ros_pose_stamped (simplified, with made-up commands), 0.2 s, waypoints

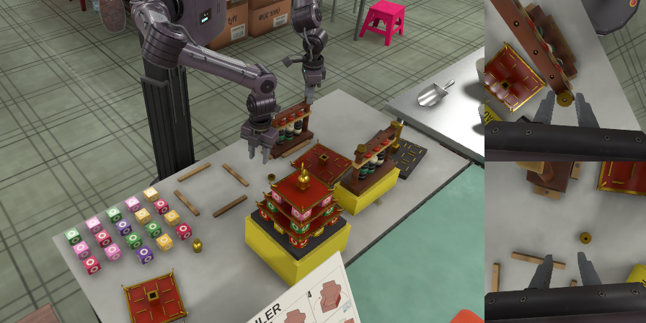R 469 -252 906, 0 0 -100, 100 -1 0, 38. L 510 28 988, 0 0 -100, -54 84 0, 32. Base. Camera 933 -1152 1812, -37 64 -67, 86 50 0
right_pose: {position: {x: 0.4691, y: -0.2519, z: 0.9064}, orientation: {x: -0.712, y: -0.702, z: 0.001, w: 0.001}}
right_gripper: {position: 0.0384}
left_pose: {position: {x: 0.5104, y: 0.0276, z: 0.9879}, orientation: {x: 0.282, y: -0.959, z: -0.003, w: 0.000}}
left_gripper: {position: 0.0319}
base: {forward: 0.0000, left: 0.0000, turn_left: 0.000}

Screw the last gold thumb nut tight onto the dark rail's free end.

right_pose: {position: {x: 0.4873, y: -0.2478, z: 0.8894}, orientation: {x: -0.712, y: -0.702, z: 0.001, w: 0.001}}
right_gripper: {position: 0.0414}
left_pose: {position: {x: 0.5133, y: 0.0345, z: 1.0120}, orientation: {x: 0.309, y: -0.951, z: -0.001, w: 0.000}}
left_gripper: {position: 0.0379}
base: {forward: 0.0001, left: 0.0000, turn_left: 0.000}
